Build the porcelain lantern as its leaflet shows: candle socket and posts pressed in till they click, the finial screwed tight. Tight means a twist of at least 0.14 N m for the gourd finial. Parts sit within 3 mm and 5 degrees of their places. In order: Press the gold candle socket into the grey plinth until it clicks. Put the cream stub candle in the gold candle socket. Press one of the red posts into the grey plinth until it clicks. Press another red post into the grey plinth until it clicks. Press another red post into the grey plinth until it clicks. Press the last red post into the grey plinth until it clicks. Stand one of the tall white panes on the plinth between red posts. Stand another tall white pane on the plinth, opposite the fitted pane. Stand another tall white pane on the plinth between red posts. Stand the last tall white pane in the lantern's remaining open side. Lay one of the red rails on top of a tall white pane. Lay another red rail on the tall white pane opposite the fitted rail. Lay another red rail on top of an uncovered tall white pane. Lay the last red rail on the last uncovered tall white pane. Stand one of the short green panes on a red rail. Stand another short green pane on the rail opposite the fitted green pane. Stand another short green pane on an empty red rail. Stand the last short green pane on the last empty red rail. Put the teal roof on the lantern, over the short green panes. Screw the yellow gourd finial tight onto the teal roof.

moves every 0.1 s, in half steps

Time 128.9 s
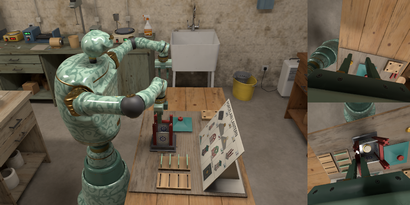C533 R498709522500600500508500600012e473640455 L506701636500600500600500492040e452653684

R500508500
hold
hold
hold
hold
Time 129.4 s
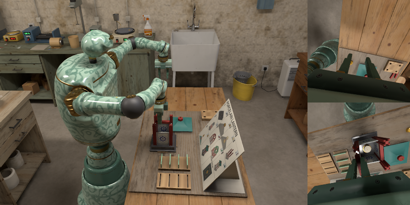C533 R499710522500600500508500600012e473640455 L506701636500600500600500492040e452653684

hold
R498506498
R497514496
R500518498
R500514500
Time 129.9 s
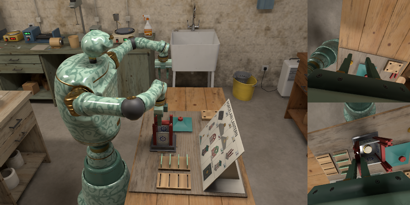C533 R498713521500600500508500600012e474642455 L506701636500600500600500492040e452653684

R500508500
hold
hold
hold
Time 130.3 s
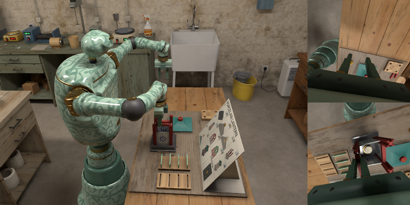C533 R498714521500600500508500600012e474643455 L506701636500600500600500492040e452653684

R498518500
R498538500
R500546500
R500546498
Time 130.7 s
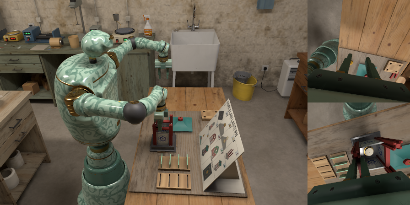C533 R498721522500600500508500600012e475647456 L506701636500600500600500492040e452653684

R500534498
R500520500
hold
hold
hold
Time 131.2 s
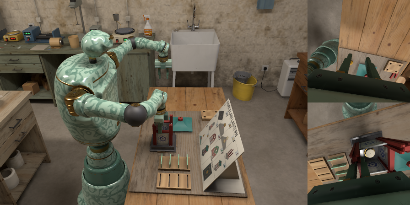C533 R498726522500600500508500600012e475651456 L506701636500600500600500492040e452653684

R498502498500500500517
hold
hold
R500498500
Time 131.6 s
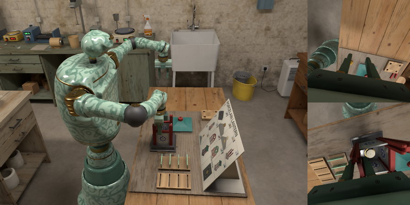C533 R498726521500600500508500600029e475651456 L506701636500600500600500492040e452653684

R500484500 L507498495
R500462500 L523494483498500498500
R506444478499500496500 L547488469493498497497
R518432444498500490500 L571482454489496496500
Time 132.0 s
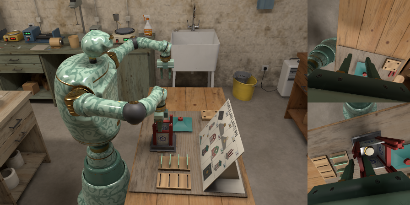C533 R499719520501600500508500600029e474646454 L512700632501600498600499493037e457652681

R527428418498500488503 L585478441486496492500
R530426409497500486500 L590478438486496492500
R529426407497500486500e443480437 L591478440486496492500
R531426407497500484500 L591478440486496490500
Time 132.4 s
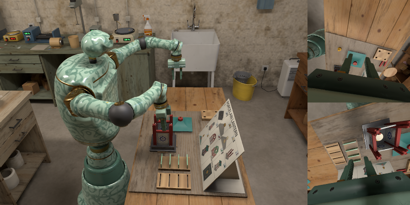C533 R505703501512599499507500600032e462639440 L531695620505599488600495497037e472650671

R531428407497502484500 L591476440486498490496
R531428407495502485500 L589476441486498492500e554490441
R531428405495500487504 L574480450488496492500e545488447
R529428407497500486500 L553486466491496494500
